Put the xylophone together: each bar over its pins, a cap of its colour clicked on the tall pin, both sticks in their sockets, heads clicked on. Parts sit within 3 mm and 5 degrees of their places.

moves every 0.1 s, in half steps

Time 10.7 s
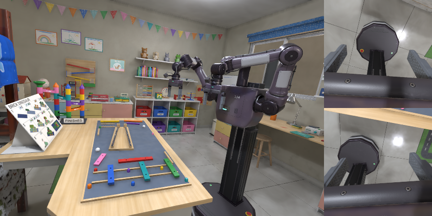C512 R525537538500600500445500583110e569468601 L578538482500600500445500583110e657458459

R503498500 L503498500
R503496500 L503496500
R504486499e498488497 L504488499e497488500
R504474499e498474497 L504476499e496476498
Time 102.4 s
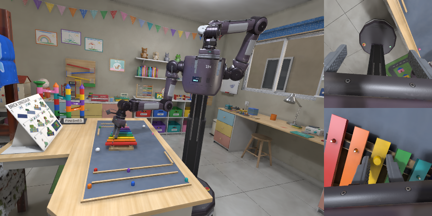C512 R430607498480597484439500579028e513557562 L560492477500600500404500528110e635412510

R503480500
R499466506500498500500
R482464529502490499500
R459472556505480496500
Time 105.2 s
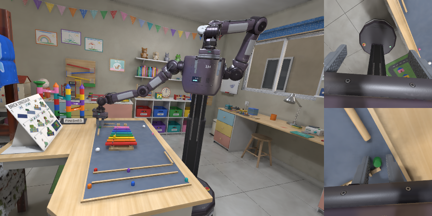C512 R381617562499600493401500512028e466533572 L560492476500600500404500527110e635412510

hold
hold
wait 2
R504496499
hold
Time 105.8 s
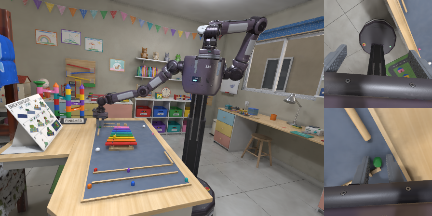C512 R381617562499600493401500512028e466533572 L560492477500600500404500527110e635412510

R506496501
hold
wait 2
R503496500500500500472
hold
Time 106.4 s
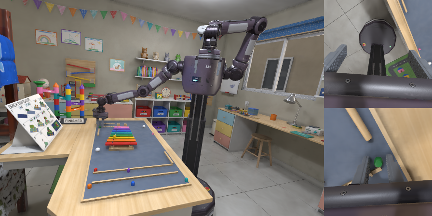C512 R382617562499600493401500512028e466533572 L560492477500600500404500527110e635412510

hold
hold
hold
hold
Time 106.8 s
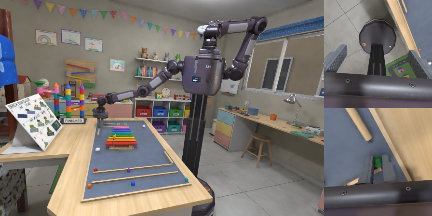C512 R382617562499600493401500512014e466533572 L560492477500600500404500527110e635412510

R504490502
R504476502
R510460493
R522444476500502500500
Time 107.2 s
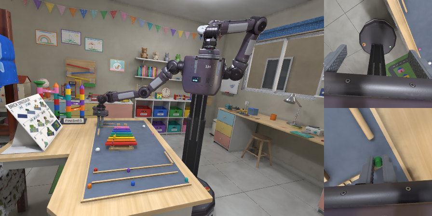C512 R383611560499600493401500512014e468536572 L560492477500600500404500527110e635412510

R542446453500506500500
R563464430500508500500
R575482416499508498500
R578490411499508498500
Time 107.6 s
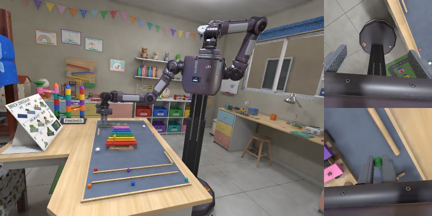C512 R396604545498600493402500518014e482546563 L561492476500600500404500527110e635412510

R578494411499508498500
R577496412500508500500
R578496414500508500500
R578494414499508498500
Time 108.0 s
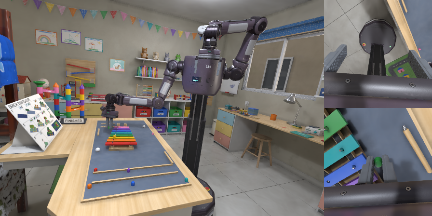C512 R413603525498600493403500524014e497552555 L560492477500600500404500527110e635412510

R575494416499508498500
R569496423500508500500
R556496438500506500500
R537496460497504500500
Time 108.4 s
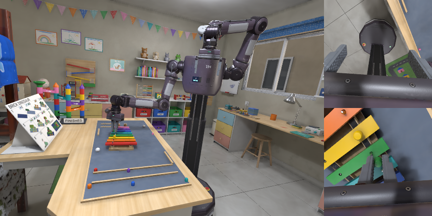C512 R426602510498600494404500529014e506554553 L561492476500600500404500527110e635412510

R522498479
hold
R503498500
hold
hold
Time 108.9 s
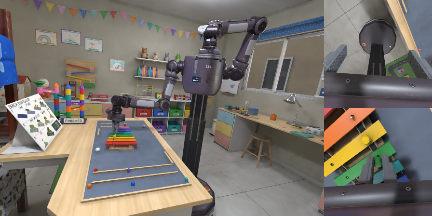C512 R428602508498600493404500530014e507555553 L560492477500600500404500528110e635412510

hold
hold
R501498502
hold
hold
R501498502
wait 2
R503506500
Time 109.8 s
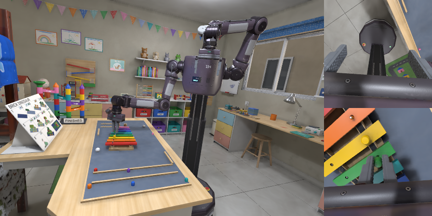C512 R428603508498600493404500530014e507555553 L560492477500600500404500527110e635412510

R503514500
R501518502
R501518502
R504518502
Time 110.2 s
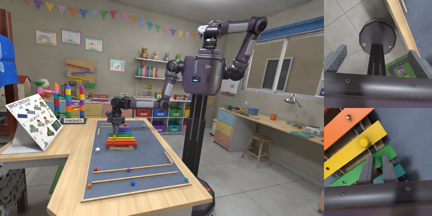C512 R428607508498600493404500530014e507555554 L561492477500600500404500527110e635412510

R505518504
R507524502502500499500
R508528504
R508530504
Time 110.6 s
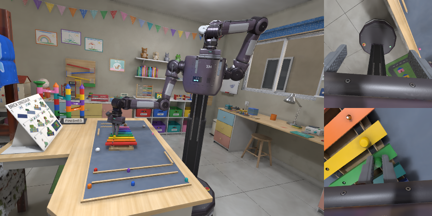C512 R428607508497600493404499530014e506555555 L561492477500600500404500528110e635412510

R505526504
R504514502
R503502500
R503500500
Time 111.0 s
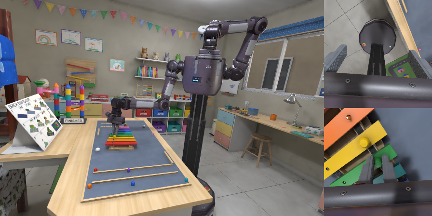C512 R428607508498600494404500530014e506555554 L560493476500600500404500528110e635412510

hold
hold
hold
R501500502500500500514
hold
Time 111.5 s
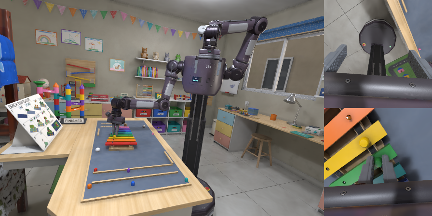C512 R428607508498600493405500530014e506555554 L561492477500600500404500527110e635412510

hold
hold
R503494500
R503482500
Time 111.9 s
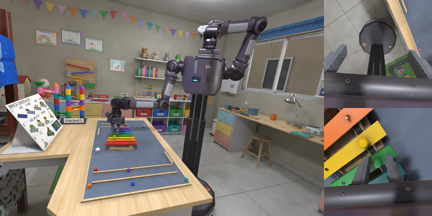C512 R428607508498600493405500530028e506555554 L560492477500600500404500527110e635412510

R508468497
R526462481496504501500
R547464460491508504500
R569480438486512505500
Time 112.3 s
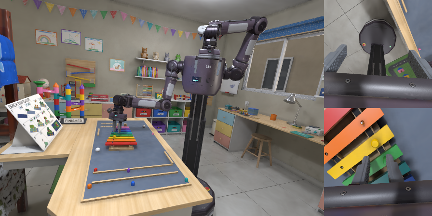C512 R433600503496599490405500533028e511555552 L560492477500600500404500527110e635412510

R582494426485514506500
R582502426485512506500
R574504435486512505500
R555502454490510503500
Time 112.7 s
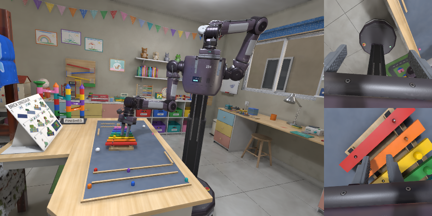C512 R450600487490598480409500542028e520557558 L561492476500600500404500527110e635412510

R534500472492506503500
R515500486496502501500
hold
hold
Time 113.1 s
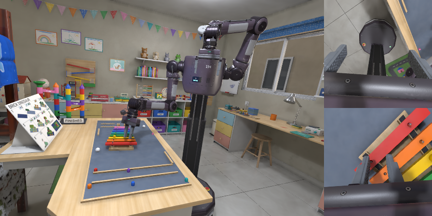C512 R454600483489597477410500544028e521557560 L560492477500600500404500528110e635412510

hold
hold
B503503499
B510508497
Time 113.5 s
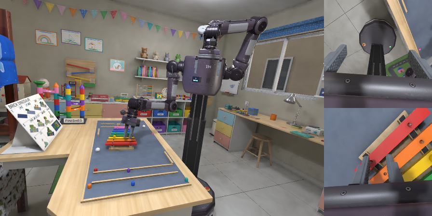C512 R454600483489597477410501544028e522557560 L560492476500600500404500528110e635412510

R504498499 B517514495
B524520493
B531526491
B536530489
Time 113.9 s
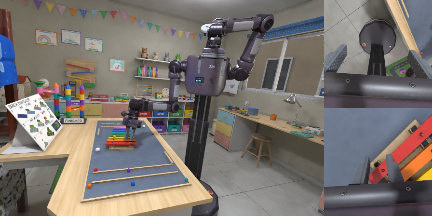C512 R458600474489597477411501546028e527557549 L564492465500600500404500530110e639412496

B540534488
B545537487
B548540486
B550541485
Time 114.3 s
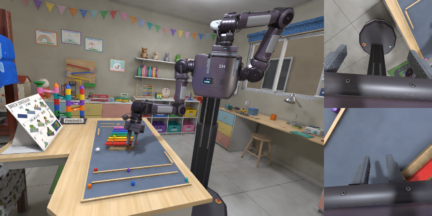C512 R464600455488597478413500550028e536557528 L570492442500600500406500533110e646412471

B552543485
B553543485
B552543485
B550542485
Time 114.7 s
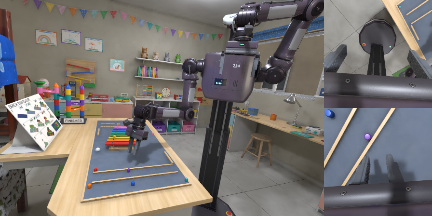C512 R471600433487597478416500554028e546557502 L576492414500600500407500538110e653412440

B548540486
B545537487
B541534488
B536530489
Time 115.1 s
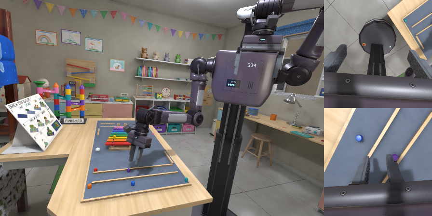C512 R476600413486597479418500557028e554557480 L580492391500600500409500542110e659412413

B531525491
B524520493
B518515494
B511509496
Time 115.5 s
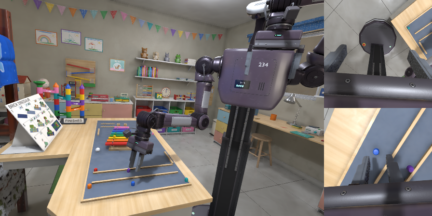C512 R478600402485597480419500559028e558557467 L582492377500600500410500544110e661412398

B504504499
hold
hold
hold
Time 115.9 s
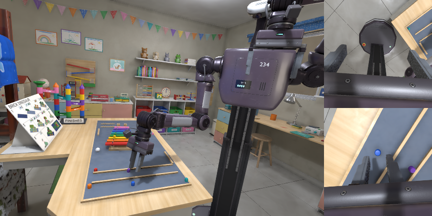C512 R478600402485597479420500559028e559557466 L582492377500600500410500544110e661412397

hold
hold
hold
hold
